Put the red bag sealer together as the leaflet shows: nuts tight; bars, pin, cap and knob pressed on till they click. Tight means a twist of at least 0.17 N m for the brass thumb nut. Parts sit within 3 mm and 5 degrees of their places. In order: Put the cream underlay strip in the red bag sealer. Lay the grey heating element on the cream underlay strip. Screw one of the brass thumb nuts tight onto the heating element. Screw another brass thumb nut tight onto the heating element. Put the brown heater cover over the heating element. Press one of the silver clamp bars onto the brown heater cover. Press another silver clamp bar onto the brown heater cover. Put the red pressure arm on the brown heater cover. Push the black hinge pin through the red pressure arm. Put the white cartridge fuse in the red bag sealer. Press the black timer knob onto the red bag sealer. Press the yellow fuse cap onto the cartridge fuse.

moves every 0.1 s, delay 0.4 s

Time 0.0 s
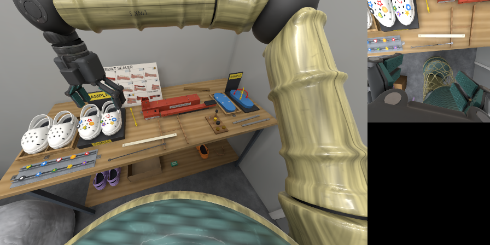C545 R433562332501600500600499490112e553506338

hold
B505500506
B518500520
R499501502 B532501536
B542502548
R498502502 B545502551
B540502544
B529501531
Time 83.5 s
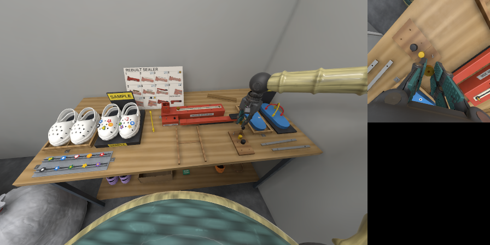C545 R581622373500600500434500575021e655522288

R489499533501482500500e484505524
R489500532501482500500
R489500532501481500500
R489499532501481500500
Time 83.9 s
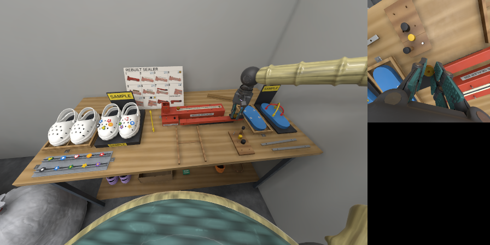C545 R577622386500600499417501556021e650523297

R489499533501482500500
R489500533501482500500e483511523
R489500532500482500500e483512522
R490501529500483500500e483510520
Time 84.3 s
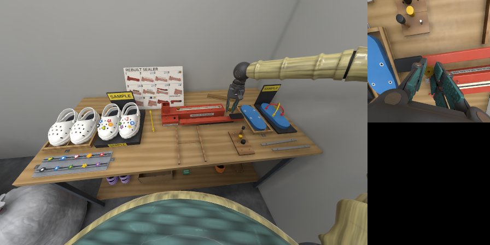C545 R572622403500600500404500527021e640526311

R491502526501485500500e484509518
R493504520501488500500e488508513
R495506514501492500500e491507510
R497506508501496500500e496506506
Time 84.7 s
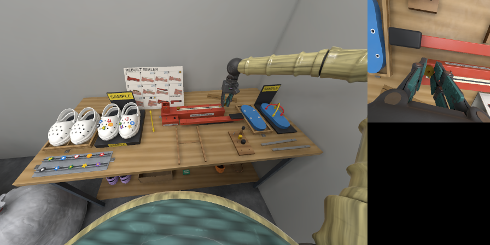C545 R568622415500600499400500503021e634529319

R498507503500498500500
R499505500
R500503500
hold
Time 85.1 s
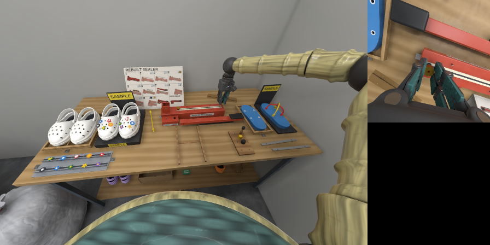C545 R566624424500600500401500487021e629533325

hold
hold
hold
hold
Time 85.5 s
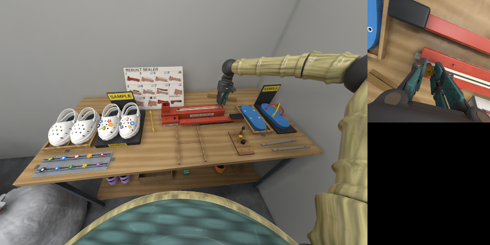C545 R566626424500600500401500486021e628535327

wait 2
R499501500
R499502500
R499503500
R499504500
R499505500
R500505500
R500505500
R500504499
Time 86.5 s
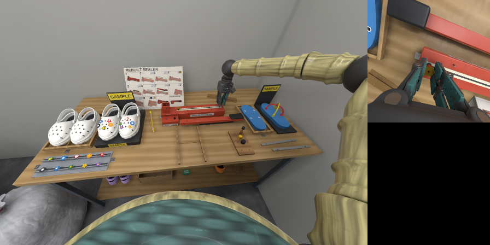C545 R566627424500600500401500486021e628535327

R499504499
R499505500
R500505500
R499505500
